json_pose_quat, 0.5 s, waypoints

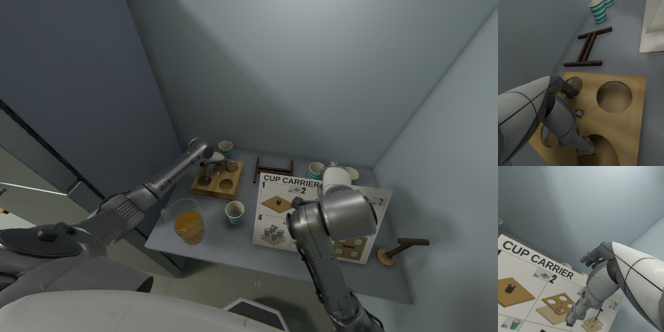R 494 -85 299, 30 -1 -95, 95 -5 30, 104, tips 9 -10 133, 25 112 135, 7 113 135, -11 113 131. L 632 336 46, -16 5 -99, -79 59 16, 95, tips 10 4 134, 26 -106 135, 6 -106 135, -11 -44 71. Base. Head 17 49. Camera 130 25 768, 63 20 -75, 30 -95 0
{"right": {"position": [0.494, -0.085, 0.299], "rotation": [0.111, 0.716, 0.681, 0.106], "gripper": 0.104, "thumb": [0.009, -0.010, 0.133], "index": [0.025, 0.112, 0.135], "middle": [0.007, 0.113, 0.135], "ring": [-0.011, 0.113, 0.131]}, "left": {"position": [0.632, 0.336, 0.046], "rotation": [0.060, 0.451, -0.888, -0.059], "gripper": 0.095, "thumb": [0.010, 0.004, 0.134], "index": [0.026, -0.106, 0.135], "middle": [0.006, -0.106, 0.135], "ring": [-0.011, -0.044, 0.071]}, "base": [0.000, 0.000, 0.000], "head": [0.302, 0.850]}

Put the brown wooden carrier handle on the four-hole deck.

{"right": {"rotation": [0.110, 0.716, 0.681, 0.106]}, "left": {"position": [0.629, 0.325, 0.089], "rotation": [0.055, 0.457, -0.886, -0.054], "thumb": [0.009, 0.004, 0.134], "index": [0.026, -0.107, 0.135]}, "base": [0.000, 0.000, -0.001], "head": [0.303, 0.850]}
